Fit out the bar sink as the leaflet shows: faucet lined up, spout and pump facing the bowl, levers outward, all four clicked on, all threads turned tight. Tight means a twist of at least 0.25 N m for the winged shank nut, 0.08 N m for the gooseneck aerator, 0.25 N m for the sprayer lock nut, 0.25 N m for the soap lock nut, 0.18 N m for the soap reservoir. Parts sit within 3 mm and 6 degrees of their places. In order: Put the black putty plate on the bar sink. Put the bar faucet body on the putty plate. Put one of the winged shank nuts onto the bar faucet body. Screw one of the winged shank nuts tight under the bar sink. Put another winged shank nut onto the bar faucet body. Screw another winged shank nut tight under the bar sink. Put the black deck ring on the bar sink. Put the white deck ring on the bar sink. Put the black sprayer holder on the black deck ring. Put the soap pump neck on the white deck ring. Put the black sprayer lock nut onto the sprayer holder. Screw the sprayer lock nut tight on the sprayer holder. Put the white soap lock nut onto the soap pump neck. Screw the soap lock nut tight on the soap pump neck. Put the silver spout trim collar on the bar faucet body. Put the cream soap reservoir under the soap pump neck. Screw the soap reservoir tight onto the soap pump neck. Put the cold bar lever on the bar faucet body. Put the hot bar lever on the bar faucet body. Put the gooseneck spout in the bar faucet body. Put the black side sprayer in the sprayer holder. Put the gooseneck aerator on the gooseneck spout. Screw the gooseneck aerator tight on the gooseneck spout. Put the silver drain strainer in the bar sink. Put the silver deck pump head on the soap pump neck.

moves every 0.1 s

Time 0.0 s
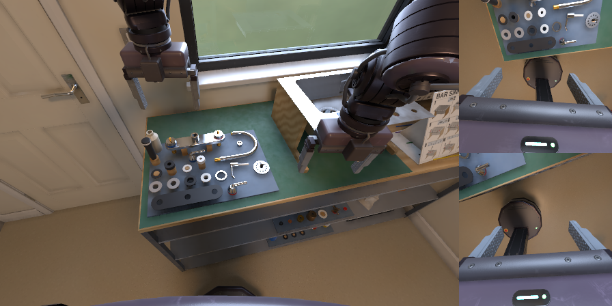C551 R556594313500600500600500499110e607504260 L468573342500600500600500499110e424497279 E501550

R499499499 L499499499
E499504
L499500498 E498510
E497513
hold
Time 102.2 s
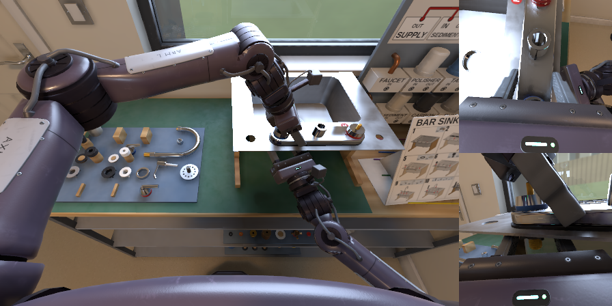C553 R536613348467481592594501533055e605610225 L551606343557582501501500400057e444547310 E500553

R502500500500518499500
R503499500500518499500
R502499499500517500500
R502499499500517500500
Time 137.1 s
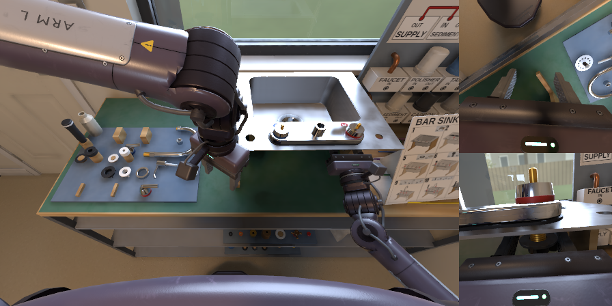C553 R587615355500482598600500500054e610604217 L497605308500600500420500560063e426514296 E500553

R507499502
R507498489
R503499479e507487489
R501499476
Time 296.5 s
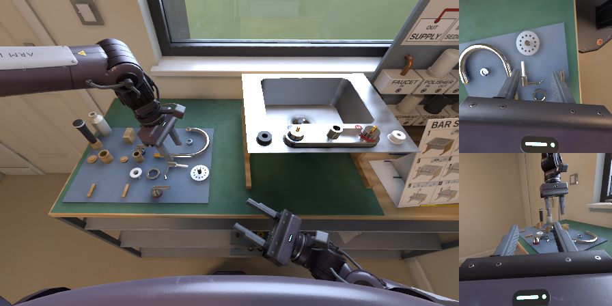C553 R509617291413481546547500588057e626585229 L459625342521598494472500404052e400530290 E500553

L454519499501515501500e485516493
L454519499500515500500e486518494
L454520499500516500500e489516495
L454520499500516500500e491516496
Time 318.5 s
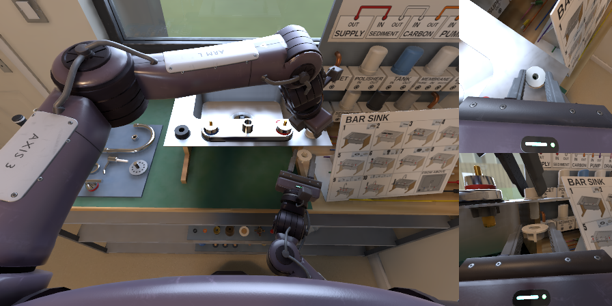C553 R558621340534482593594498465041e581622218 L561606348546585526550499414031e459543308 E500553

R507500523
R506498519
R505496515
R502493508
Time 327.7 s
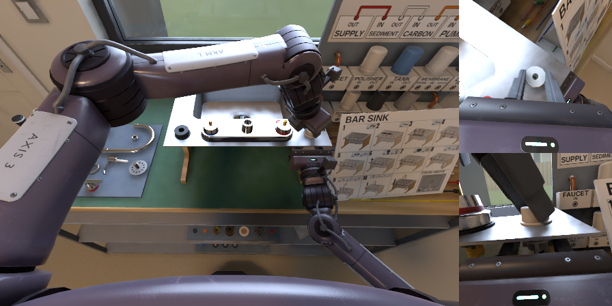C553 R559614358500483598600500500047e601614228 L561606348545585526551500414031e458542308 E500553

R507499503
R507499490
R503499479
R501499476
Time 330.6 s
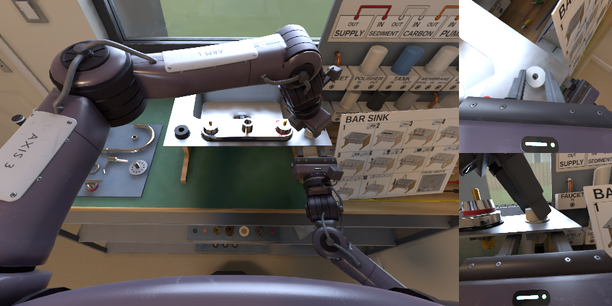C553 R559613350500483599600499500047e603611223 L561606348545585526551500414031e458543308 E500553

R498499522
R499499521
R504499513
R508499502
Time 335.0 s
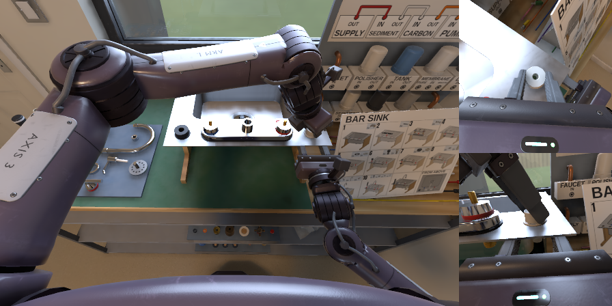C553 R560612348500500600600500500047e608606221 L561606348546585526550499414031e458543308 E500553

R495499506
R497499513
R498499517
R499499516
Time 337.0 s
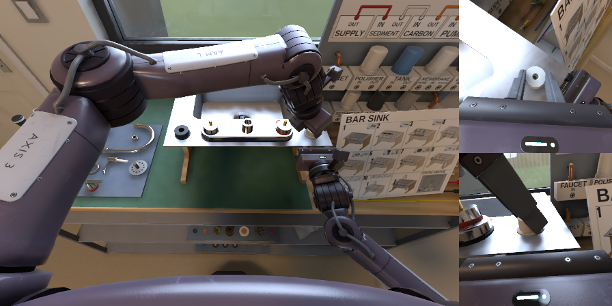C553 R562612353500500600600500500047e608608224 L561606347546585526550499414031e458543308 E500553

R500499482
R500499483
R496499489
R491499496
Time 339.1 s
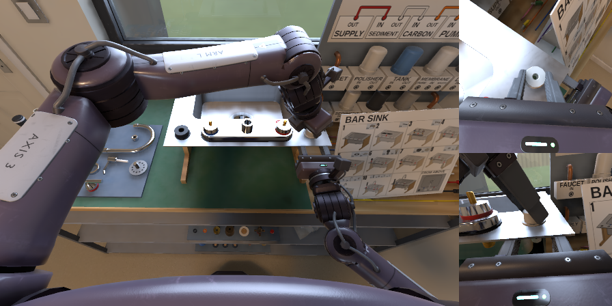C553 R560612348500500600600500500047e608607221 L561606348546585526550500414031e458543308 E500553

R495499514
R497499517
R499499515
R503499508
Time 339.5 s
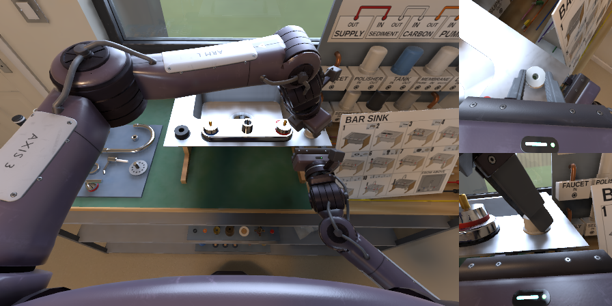C553 R559612354500500600600500500047e606610225 L561606348546585526551500414031e458543308 E500553

R507499501
R506499492
R502499485
R501499482
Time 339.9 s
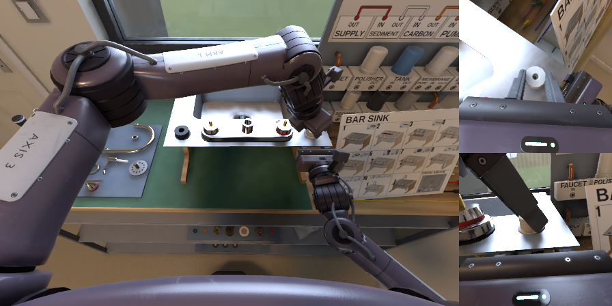C553 R562612352500500600600500500047e608607223 L561606347546585526550499414031e458543308 E500553

R499499482
R495499489
R491499497
R492499506
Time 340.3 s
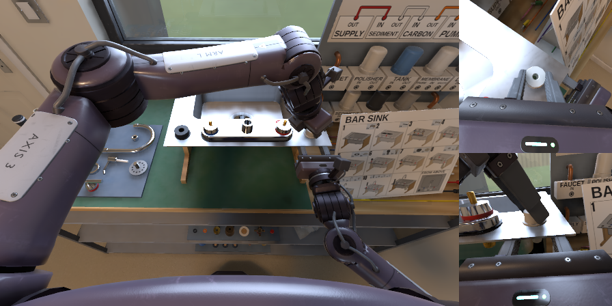C553 R560612348500500600600500500047e607607221 L561606348546585526550500414031e458543308 E500553

R496499513
R497499516
R499499516
R504499509
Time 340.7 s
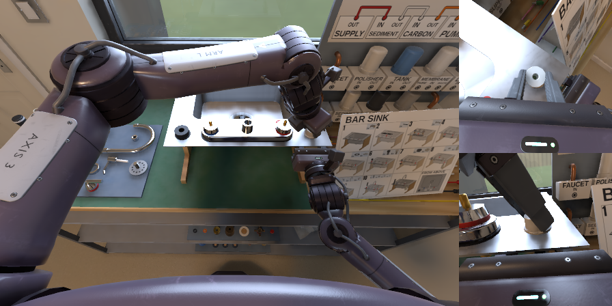C553 R559612354501500600600500499047e605610225 L561606348546585526551500414031e458543308 E500553

R508499501500499499500
R506499491e511491497
R501499485
R500499482
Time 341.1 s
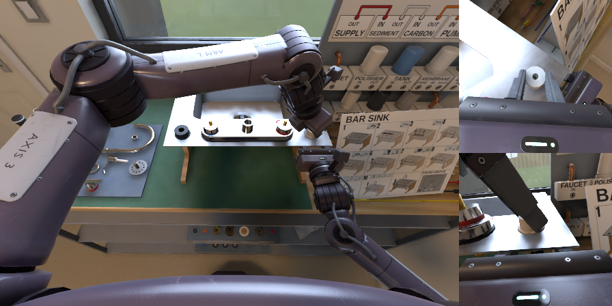C553 R561612352499500600600500501047e608607223 L561606347546585526550499414031e458543308 E500553

R500499482
R496499488
R491499496
R492499506
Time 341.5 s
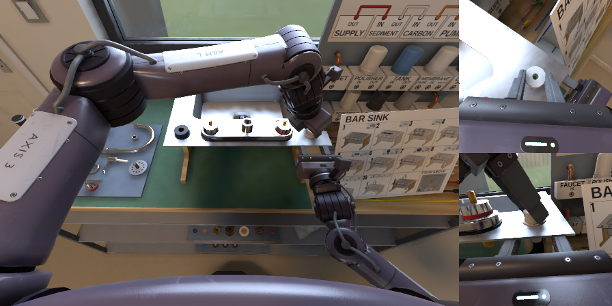C553 R560612348500500600600499500047e608607221 L561606348546585526550500414031e458543308 E500553

R496499514
R498499517
R499499515
R503499509
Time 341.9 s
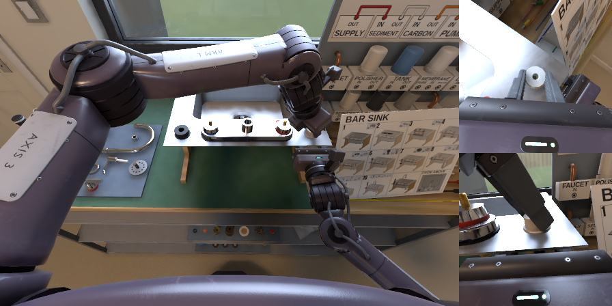C553 R559612354500500600600499500047e605610225 L561606348546585526550500414031e458543308 E500553

R507499502
R506499492
R502499484
R501499481
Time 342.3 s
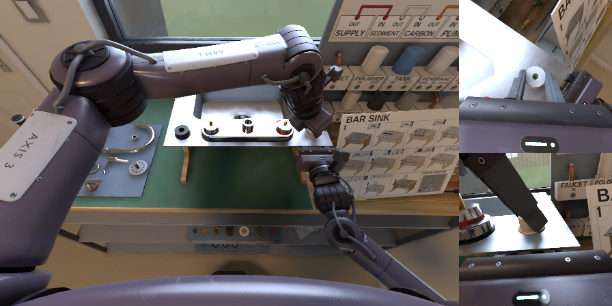C553 R562612352500500600600499500048e608607222 L561606347546585526550499414031e458543308 E500553

R500498482
R498498487
R496498494
hold
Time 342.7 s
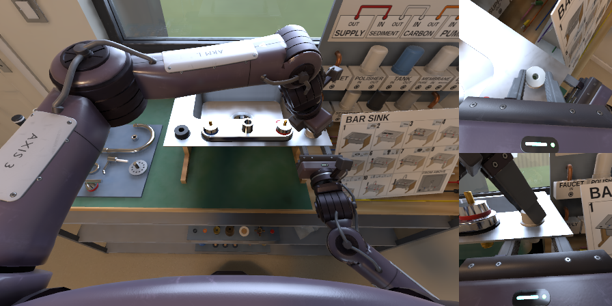C553 R561612348500500600600500500047e609606220 L561606347546585526550499414031e458543308 E500553

hold
R497499499
hold
hold
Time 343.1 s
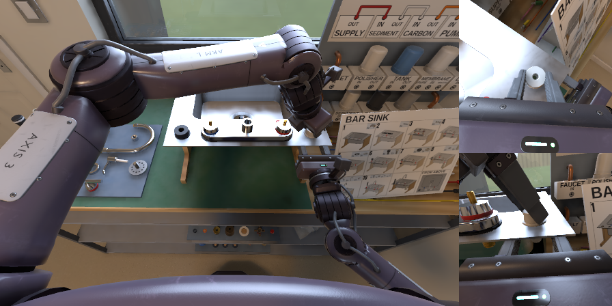C553 R560612347500500600600500500047e608606220 L561606348546585526550499414031e458543308 E500553

R500499504505500500500
R500500509511500500500
R499501510513500500500
R499501509512501499500
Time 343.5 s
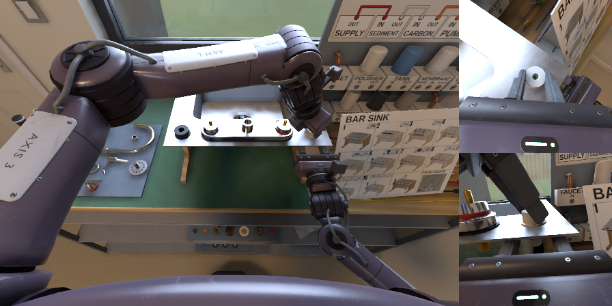C553 R561612351500487599600500500047e604610222 L561606348546585526550499414031e458543308 E500553

R500501504507507499500e481516509
R501500500502513500500
R502499499500516500500
R502499498500516500500
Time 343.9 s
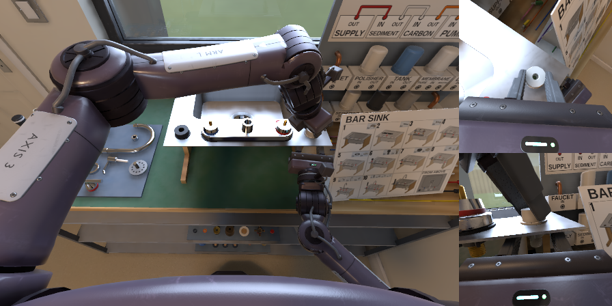C553 R561613352516481597599499484047e593618225 L561606348546585526550499414031e458543308 E500553

R502499498500516500500
R502500498500516500500
R502499498500516500500
R502499498500516500500
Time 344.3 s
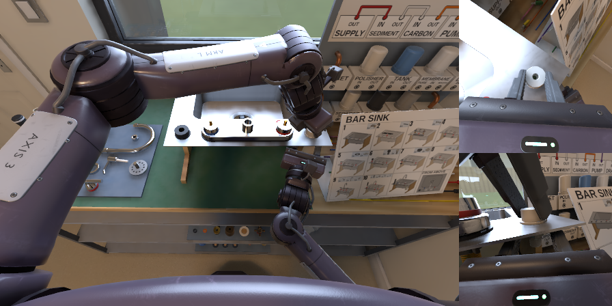C553 R563613352539481590592499460047e577625228 L561606348546585526550499414031e458543308 E500553

R502499498500516500500
R501499497500514500500
R500499497500509500500e475502507
hold
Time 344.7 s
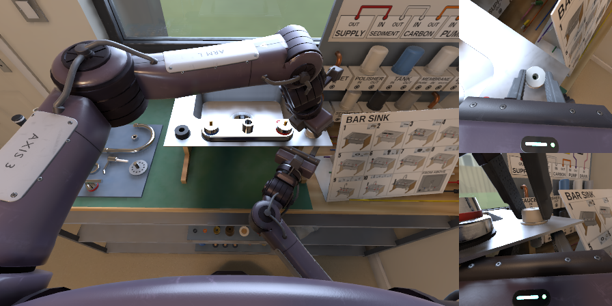C553 R564613351556481581582499443047e564628232 L561606347546585526550499414031e459543308 E500553

hold
R500500499500500500494
hold
hold
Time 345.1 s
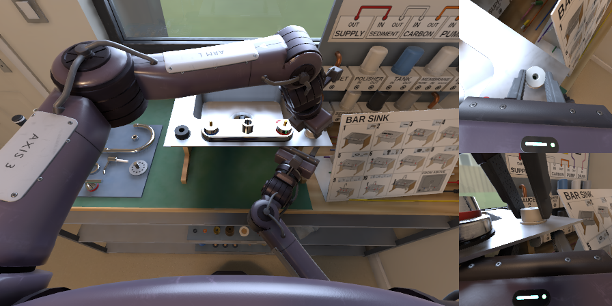C553 R564613351556481580582499442044e563628232 L561606347546585526550499414031e459543308 E500553

R499499499500500500494
R499499499500500500494
hold
R499499499500498500494
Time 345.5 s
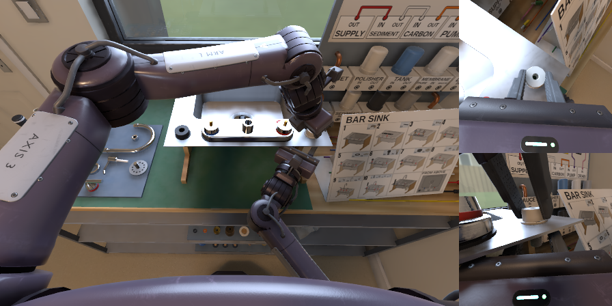C553 R564613351556481580582499442038e563628232 L561606347546585526550499414031e459543308 E500553

R499499500500492500500
R498499500501485500500
R497499501500481500500
R497499500500481500500
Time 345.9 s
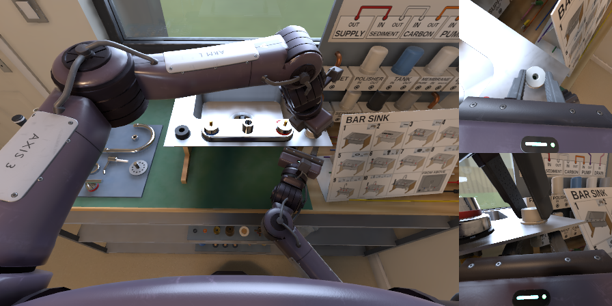C553 R563613352541481589591500458039e574626227 L561606347546585526550499414031e459543308 E500553

R496499500500481500500
R496499500500482500504
R497499499500488500500
hold
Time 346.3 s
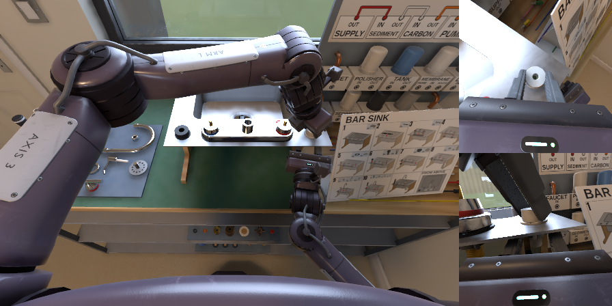C553 R562613352521481596598500479039e589620223 L561606348546585526550499414031e458543308 E500553

hold
hold
hold
R498499499500492500500
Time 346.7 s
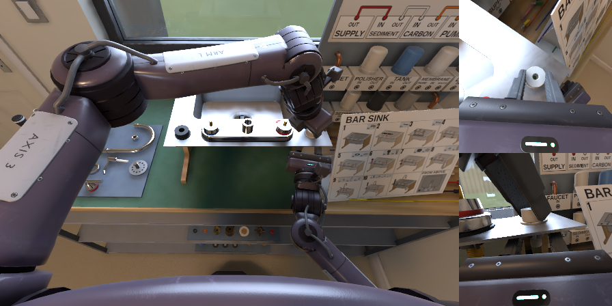C553 R562613352518481597598500482039e589620223 L561606347546585526550499414031e458543308 E500553

R496499499500485500500
R497499499500488500500
hold
hold
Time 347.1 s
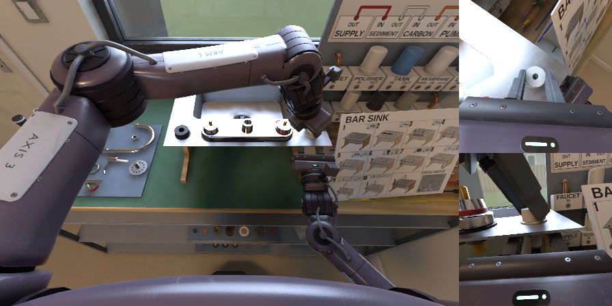C553 R561613352505481598600500494039e598615222 L561606348546585526550499414031e458543308 E500553

R497499499501492499500
R496499499501485499500
R497499499500489500500
hold
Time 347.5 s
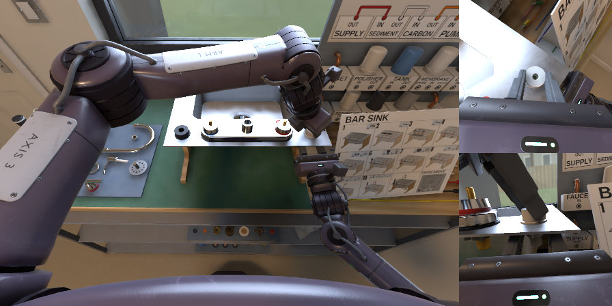C553 R560613352491481598600499509038e605610222 L561606348546585526550500414031e458543308 E500553

R499499500500500500504
R499499500500500500500
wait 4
R497499500500493500500
R496499499500485500500
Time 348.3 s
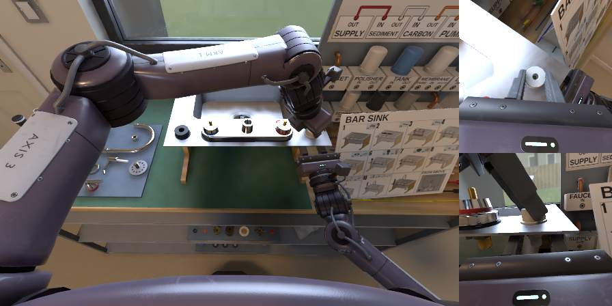C553 R560613352488481597599499513038e607608223 L561606348546585526550500414031e458543308 E500553

R495499499500482500500
R496499500500484500504
R496499501500490500500
R497499500499497500504
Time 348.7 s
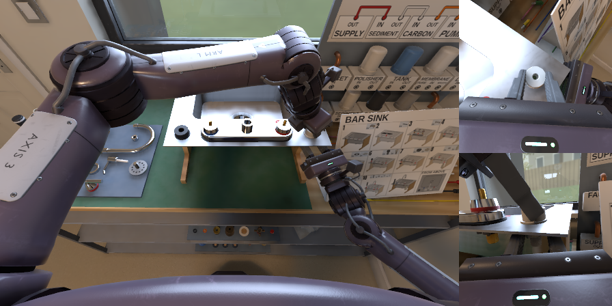C553 R558613352466481592594500535035e615600225 L561606348546585526550500414031e458543308 E500553

R498499500
R498499500500501500504
hold
hold
R498499500500501500513
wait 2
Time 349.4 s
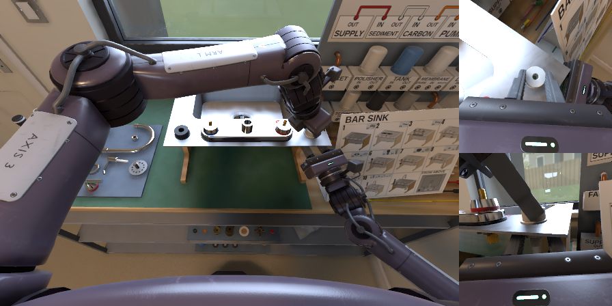C553 R558613352466481592594500535039e616599225 L561606348546585526550500414031e458543308 E500553

hold
hold
hold
R500499499500504500500
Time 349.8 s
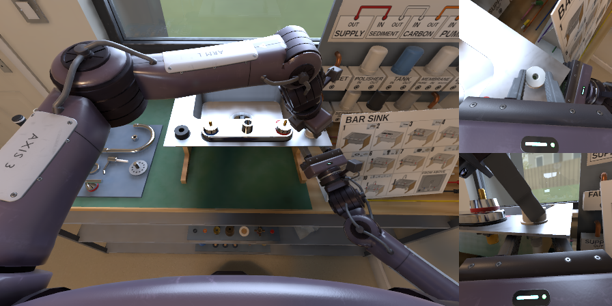C553 R558613352466481592594500534048e615600225 L561606348546585526550500414031e458543308 E500553

R501499500500510500500e491511499
R501499500500514499500
R502499499501515499500
R502499499501515500500
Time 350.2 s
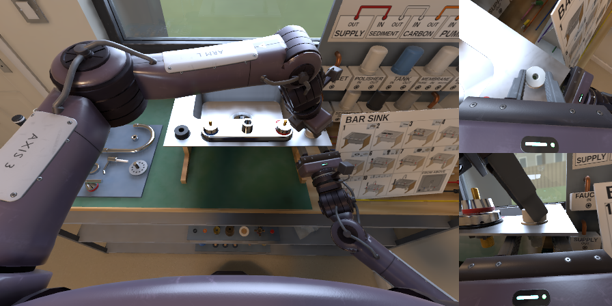C553 R559613352484481597599499516048e609606223 L561606348546585526550500414031e458543308 E500553

R502499499500515500500
R501498497497512500500
R500498492492506500500
R500498489489501500500
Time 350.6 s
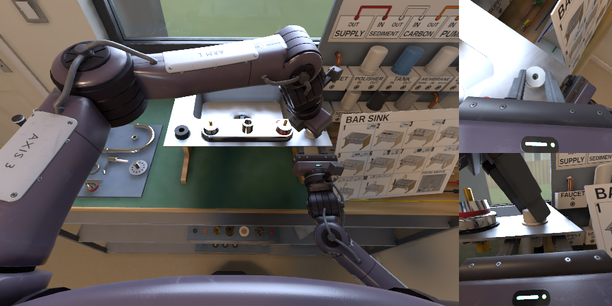C553 R560613351500487599600499500048e603611221 L561606347546585526550500414031e458543308 E500553

R500498488488500500500
R498498490491500500500
R494498495496500500500
R494499503499500500500
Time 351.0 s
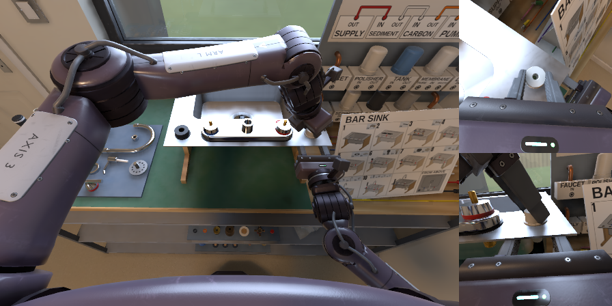C553 R560612348500500600600499500048e606608219 L561606348546585526550500414031e458543308 E500553

R497499510
R497499515
R497499518
R500499514
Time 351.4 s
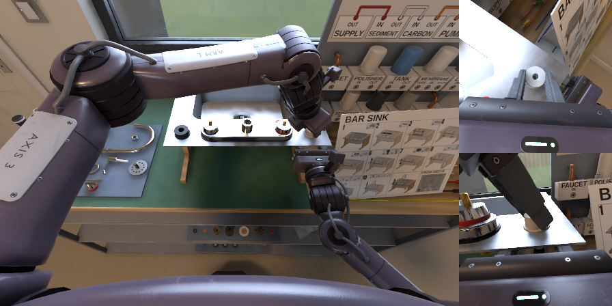C553 R559612353501500600600500499048e603611223 L561606348546585526550500414031e458543308 E500553

R505499507
R507499498
R504499488
R501499483
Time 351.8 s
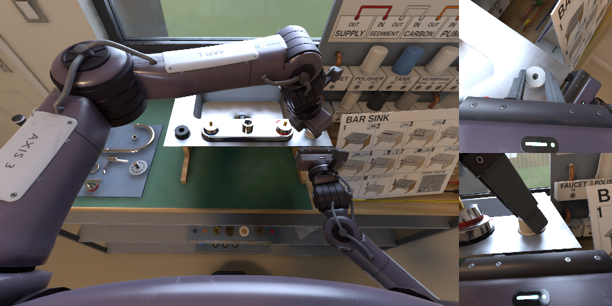C553 R562612353500500600600499500048e606609222 L561606347546585526550500414031e458543308 E500553

R500498481
R497498483
R492498491e499501500
R491499501
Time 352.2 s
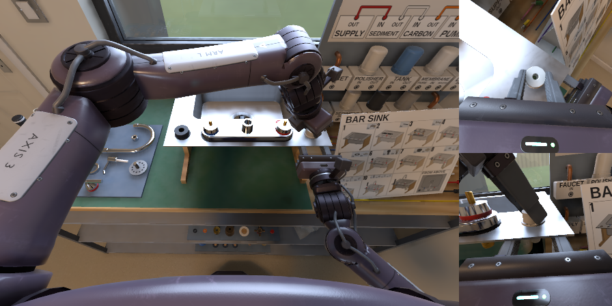C553 R560612347500500600600500500048e606608219 L561606348546585526550500414031e458543308 E500553

R494499510
R497499515
R497499517
R500499515
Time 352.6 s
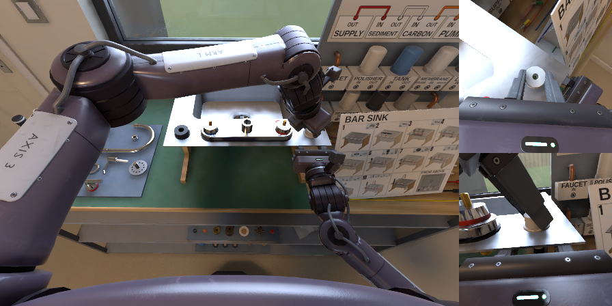C553 R559612353501500600600500499048e604611223 L561606348546585526550500414031e458543308 E500553

R505499508
R507499498
R504499487
R501499482
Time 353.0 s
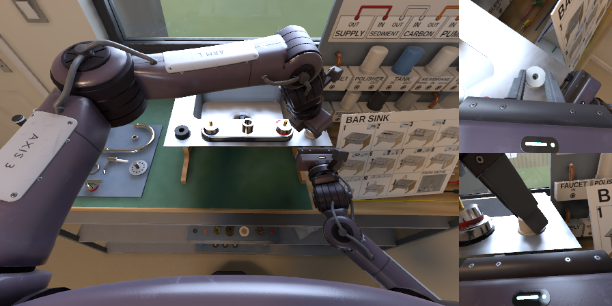C553 R562612353500500600600499500048e606609222 L561606347546585526550499414031e458543308 E500553

R500499481
R499499484
R496499491
R495499498503500500500
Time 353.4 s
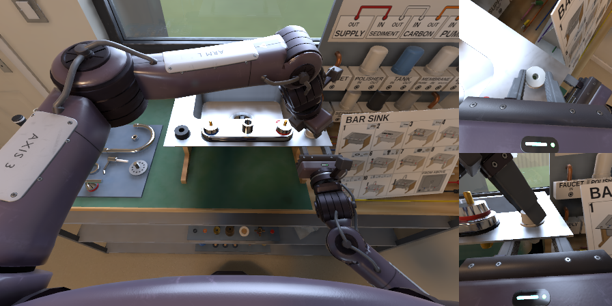C553 R561612348500500600600500500048e607607219 L561606347546585526550499414031e458543308 E500553

R497500506508500500500
R499501510511500500500
R499501510513500500500
R499501507510504500500
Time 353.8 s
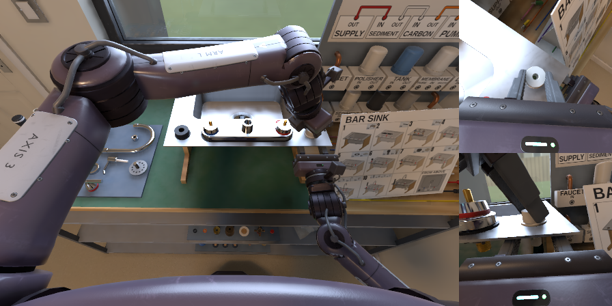C553 R561613351500487599600500500048e602612221 L561606348546585526550499414031e458543308 E500553

R501500502504510499500
R502498499501514499500
R502499499500516500500
R502499499500516500500
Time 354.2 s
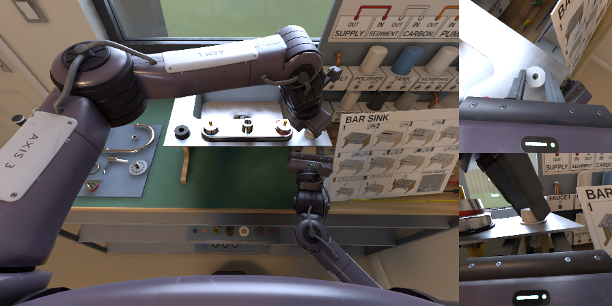C553 R562613352519481596598499481048e589620223 L561606348546585526550500414031e458543308 E500553

R502499498500516500500
R502500498500516500500
R502500498500516500500
R501499498500516500500
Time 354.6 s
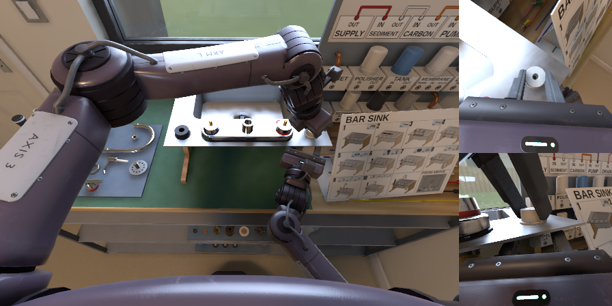C553 R563613352542481589590499457048e573626227 L561606348546585526550499414031e458543308 E500553

R501499497500516500500e466507518
R501499497500512500500
hold
hold
